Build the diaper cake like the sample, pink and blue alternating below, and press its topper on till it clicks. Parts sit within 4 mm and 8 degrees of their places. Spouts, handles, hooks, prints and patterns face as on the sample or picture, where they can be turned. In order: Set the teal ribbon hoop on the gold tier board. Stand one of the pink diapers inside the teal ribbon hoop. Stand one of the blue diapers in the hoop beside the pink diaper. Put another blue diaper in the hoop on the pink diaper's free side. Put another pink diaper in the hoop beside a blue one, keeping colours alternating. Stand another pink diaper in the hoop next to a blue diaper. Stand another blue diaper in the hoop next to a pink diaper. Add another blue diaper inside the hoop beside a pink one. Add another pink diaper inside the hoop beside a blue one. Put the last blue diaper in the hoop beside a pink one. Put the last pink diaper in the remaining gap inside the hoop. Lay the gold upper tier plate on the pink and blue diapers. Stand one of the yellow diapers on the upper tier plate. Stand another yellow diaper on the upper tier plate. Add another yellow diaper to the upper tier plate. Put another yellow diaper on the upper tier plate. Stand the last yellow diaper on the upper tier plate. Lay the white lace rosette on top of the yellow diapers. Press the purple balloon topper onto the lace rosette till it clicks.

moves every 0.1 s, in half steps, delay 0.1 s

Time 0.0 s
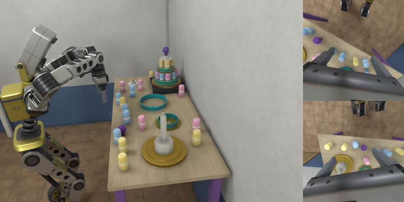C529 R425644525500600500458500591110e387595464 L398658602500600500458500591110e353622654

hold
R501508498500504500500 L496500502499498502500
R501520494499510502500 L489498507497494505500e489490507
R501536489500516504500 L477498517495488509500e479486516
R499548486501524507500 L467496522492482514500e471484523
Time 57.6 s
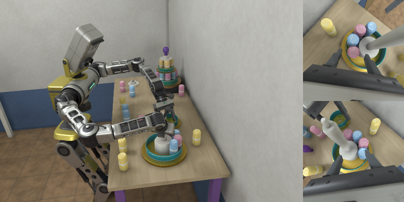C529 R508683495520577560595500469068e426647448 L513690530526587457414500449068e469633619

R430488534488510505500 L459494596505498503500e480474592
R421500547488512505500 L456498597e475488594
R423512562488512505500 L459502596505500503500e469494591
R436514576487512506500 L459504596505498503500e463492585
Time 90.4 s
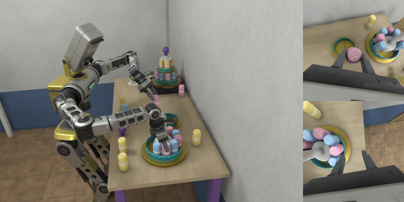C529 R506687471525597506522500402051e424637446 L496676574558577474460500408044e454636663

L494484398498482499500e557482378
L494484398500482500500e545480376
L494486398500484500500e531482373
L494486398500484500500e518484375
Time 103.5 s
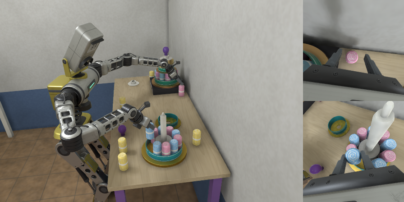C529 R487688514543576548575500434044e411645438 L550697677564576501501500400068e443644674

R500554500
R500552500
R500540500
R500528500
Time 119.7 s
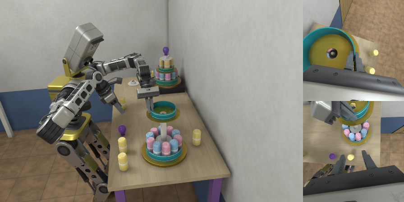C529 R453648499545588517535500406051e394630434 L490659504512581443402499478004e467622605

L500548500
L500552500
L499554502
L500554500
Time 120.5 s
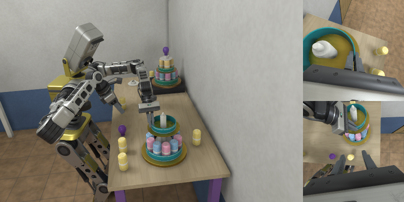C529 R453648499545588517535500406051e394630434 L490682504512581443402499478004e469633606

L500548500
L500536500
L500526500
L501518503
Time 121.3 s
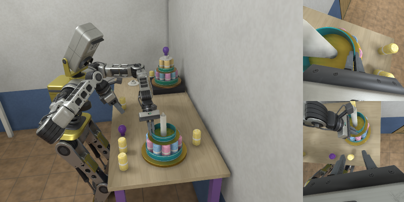C529 R453648499545588517535500406051e394630434 L490694504513581443402500478004e469640606

hold
L500500500500500500513
hold
hold
hold
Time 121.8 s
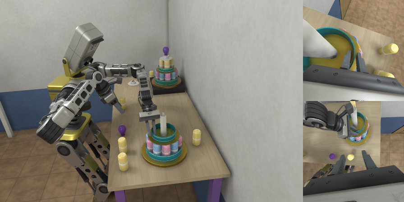C529 R453648499545588517535500406051e394630434 L490694504513581443402500478017e469640606

L500490500
L500474500
L501460503
L499452506
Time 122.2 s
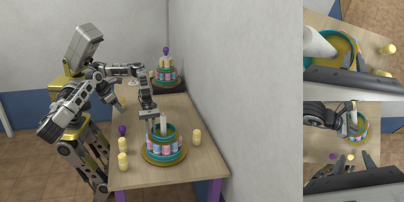C529 R453648499545588517535500406051e394630434 L490690504513581443402500478017e469638606

L496454523
L493464549e502470549
L493480577
L490494595
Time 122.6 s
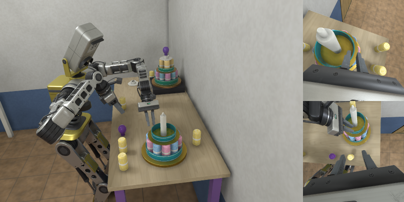C529 R453648499545588517535500406051e394630434 L489681512513581443402500478017e469632612

L486502605
L485506607
L485510607
L486510605
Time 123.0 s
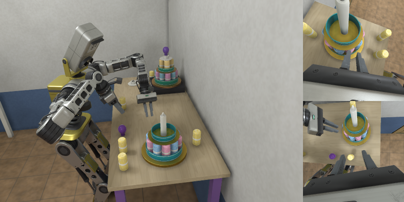C529 R453648499545588517535500406051e394630434 L486681535513581442402500478017e467632634

L488510606e457506600
L487510608e448504595
L485510607
L487510603
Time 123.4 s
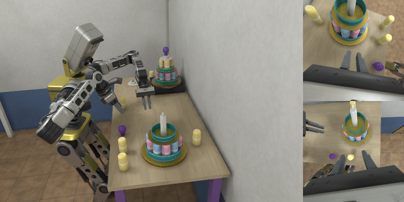C529 R453649499545588517535500406051e394630434 L483683558513581442402500478017e458633657

L490508591
L491506573
L493506553
L495504534
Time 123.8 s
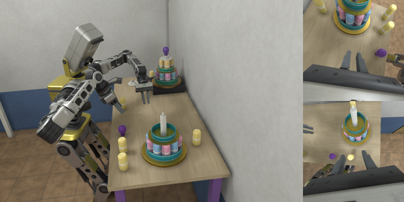C529 R453648499545588517535500406051e394630434 L481685577513581442402500478017e444637673

R499504502500498500517 L497502517
R498512503499492502500 L501500507
R496524507498486503500 L501500503
R495538513497478505500
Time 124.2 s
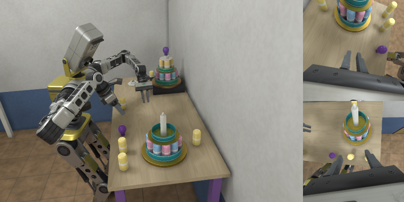C529 R453650500543588518539500408068e394631434 L480685580513581443402500478017e440637676

R494546515497470505500
R491550516496466507500
R491554516496466507500
R490554517496466507500
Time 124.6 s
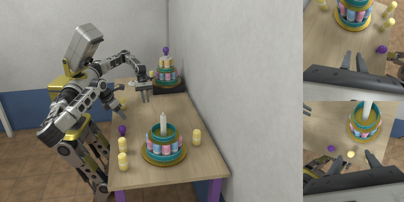C529 R452661503534591525559500419068e394634433 L480685580513581443402500478017e440637676

R491554516494466506500
R491554516494464506500
R491554516495464504500e511504504
R492554514494466503500e518506505
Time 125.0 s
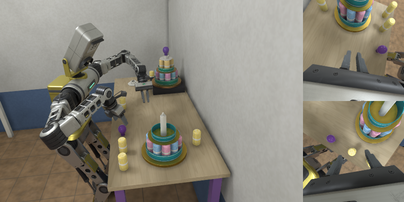C529 R449673507522593529579500438068e396637434 L480685580513581443402500478017e440637676

R492554514494466503500e522512506
R490554513493466505500
R491552511494466503500
R494552510492468502500
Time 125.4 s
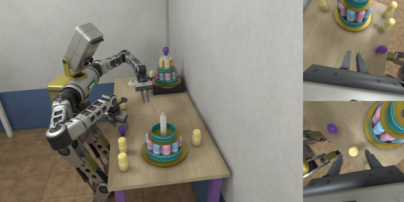C529 R448685510512595528592500461068e400639435 L480685580513581443402500478017e440637676

R495548509492472502500
R497540505495480502500
R499532502497488501500
R498524499500496500500
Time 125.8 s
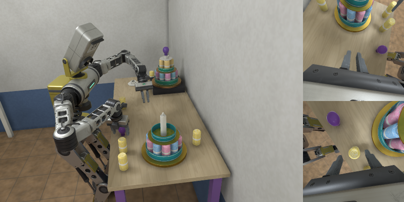C529 R447695511505597525598500479068e405642436 L480685580513581443402500478017e440637676

R500516500
hold
hold
hold
R500512500
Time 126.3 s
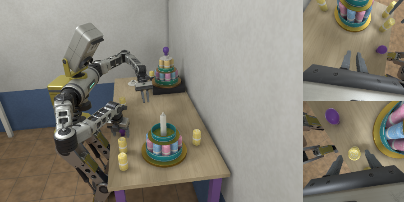C529 R447698511505597526598500480068e405644436 L480685580513581443402500478017e440637676

R500524500
R500532500
R500534500
R500532500
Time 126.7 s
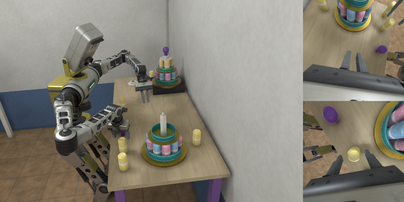C529 R447702511505597525598500480068e405645436 L480685580513581443402500478017e440637676

R500526500
R500518500
R500512500
R500508500
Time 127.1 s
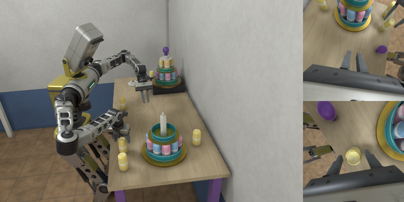C529 R447708511505597526598500480068e405647437 L480685580513581443402500478017e440637676

hold
hold
R500500500500500500474
hold
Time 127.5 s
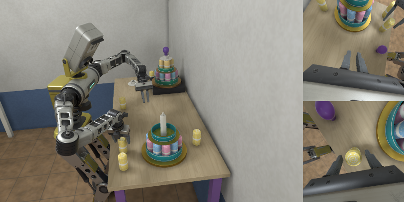C529 R447709511505597526598500480068e405648437 L480685580513581443402500478017e440637676

hold
hold
R500496500
R500482500500500500496
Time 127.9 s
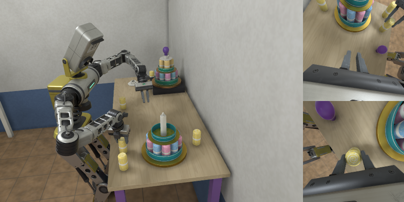C529 R447709511505597526598500480044e405648437 L480685580513581443402500478017e440637676

R501466498
R511446493500510500500e500474500
R524432486500520500500
R542424478500528500500
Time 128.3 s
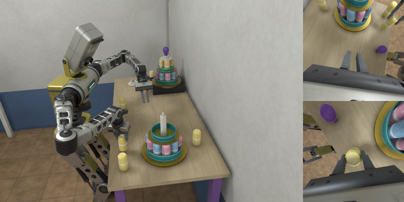C529 R448702511506597525597500477044e405645436 L480685580513581443402500478017e440637676

R557422468500532500500
R566424464500534500500
R569426463500534500500
R572428467500534500500
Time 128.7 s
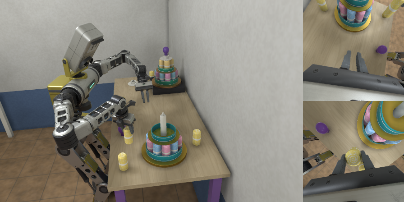C529 R459685504512597523589500455044e406639437 L480685580513581443402500478017e440637676

R572428470500534500500
R573426477498534499500e542464524
R572424486498534499500
R575424494498534499500 L500500500
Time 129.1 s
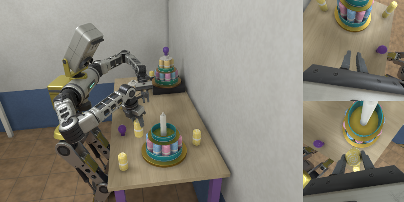C529 R475669498517597520574501433044e414633440 L480685580513581443402500478017e440637676

R575426501500534500500
R574426512500534500500
R574426519499534497500
R573428525499534497500
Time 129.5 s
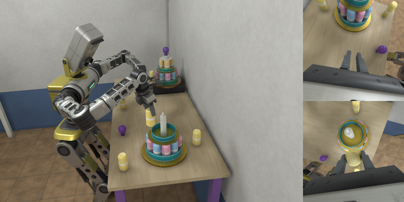C529 R492652498521597515555501416044e426625450 L480685580513581443402500478017e440638676

R572434531500532500500
R570452531498530499500
R564476529498528499500
R550514521501524498500
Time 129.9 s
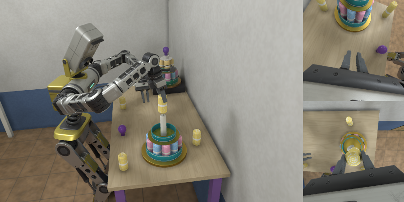C529 R507638504524597508532500405044e438615466 L480685580513581443402500478017e440638676

R536546514501522498500
R520560505501520498500
R508556502500516500500
R500542500
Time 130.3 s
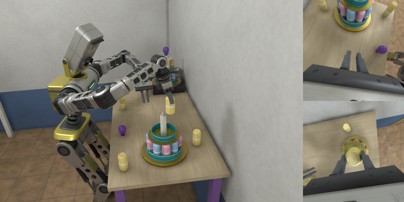C529 R516645508525597504515501401044e442617473 L480685580513581443402500478017e440638676

R498526499500502500500
R500512500
hold
hold
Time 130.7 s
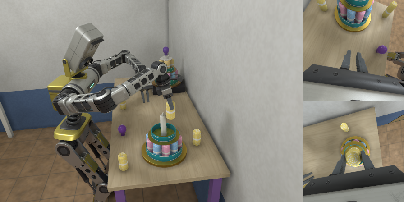C529 R516652508525597503512500401044e443620471 L480685580513581443402500478017e440638676

hold
R498508499
R498518499
R501528498498500499500
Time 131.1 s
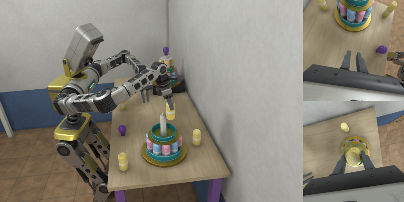C529 R516653508525597503512500401044e443620471 L480685580513581443402500478017e440638676

R501532498
R500542500
R500550500
R500554500501500498500
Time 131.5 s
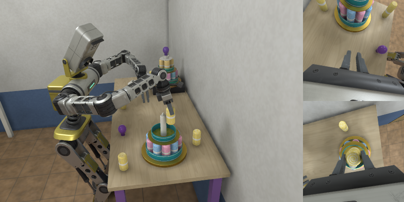C529 R516661508526597503512500401044e442624469 L480685580513581443402500478017e440638676

R500554500e496518486
R500554500
R500550500
R500540500
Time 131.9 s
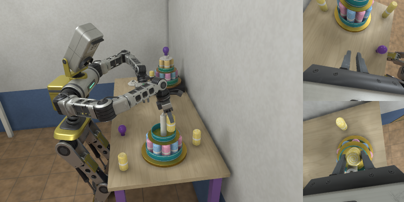C529 R516673508527596503512500401044e442629466 L480685580513581443402500478017e440637676

R500526500
R498518499
R500514500
hold
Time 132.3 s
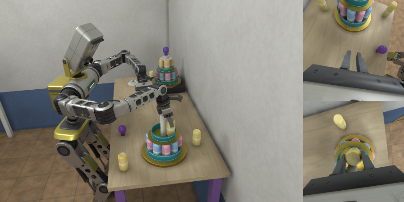C529 R516679508527596503512500401044e442632465 L480685580513581443402500478017e440637676

R500502500
hold
hold
R500500500500500500510 L500500516500494500540
R500498500500500500507 L499500534498488499540
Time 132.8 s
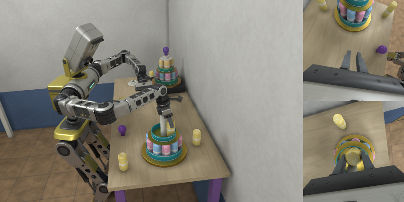C529 R516679508527596503512500401044e442632465 L480685581513581443403500478017e440637676

R500486500 L498502556498480499539
R500470500 L496502576500472500500
R500456500 L495502589500466500500
R502450497 L496502597500464500500
